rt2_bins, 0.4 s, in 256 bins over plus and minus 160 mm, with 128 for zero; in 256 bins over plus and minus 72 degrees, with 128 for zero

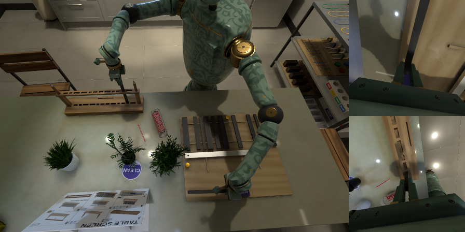R 591 -82 242, 3 0 -100, -50 -87 -1, 9. L 415 679 73, 3 8 -100, -52 -85 -9, 15. Base. Camera 702 600 1013, -28 -39 -88, -83 55 2

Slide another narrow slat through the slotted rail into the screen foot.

0 128 128 137 128 128 128 255 128 128 128 128 128 128 255 128 128 128
